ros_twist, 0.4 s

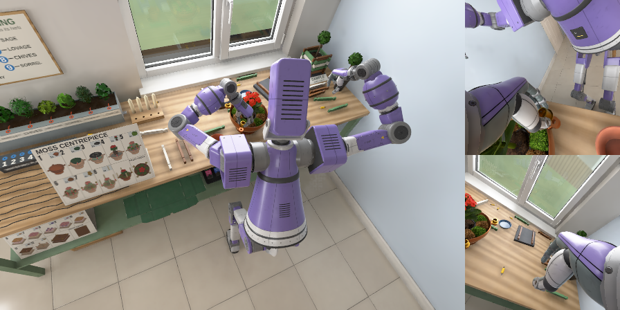R 423 -371 1156, 1 0 -100, 99 14 1, 22, tips 15 21 124, 15 73 125, 6 43 74, -10 40 66. L 385 69 973, 0 0 -100, 51 86 0, 18, tips 15 -30 125, 24 -62 126, 6 -64 126, -10 -43 56. Base. Camera -399 343 1947, 51 -16 -84, -16 -98 9

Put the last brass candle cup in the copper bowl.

right_twist: {linear: {x: 0.000, y: 0.000, z: 0.000}, angular: {x: 0.00, y: 0.00, z: 0.00}}
right_gripper: {position: 0.022}
right_thumb: {thumb_x: 0.000, thumb_y: 0.000, thumb_z: 0.000}
right_index: {index_x: 0.000, index_y: 0.000, index_z: 0.000}
right_middle: {middle_x: 0.000, middle_y: 0.000, middle_z: 0.000}
right_ring: {ring_x: 0.000, ring_y: 0.000, ring_z: 0.000}
left_twist: {linear: {x: 0.000, y: 0.002, z: -0.013}, angular: {x: 0.00, y: 0.00, z: 0.00}}
left_gripper: {position: 0.003}
left_thumb: {thumb_x: 0.000, thumb_y: 0.000, thumb_z: 0.000}
left_index: {index_x: 0.000, index_y: 0.000, index_z: 0.000}
left_middle: {middle_x: 0.000, middle_y: 0.000, middle_z: 0.000}
left_ring: {ring_x: 0.000, ring_y: 0.000, ring_z: 0.000}
cmd_vel: {linear: {x: 0.000, y: 0.000}, angular: {z: 0.000}}
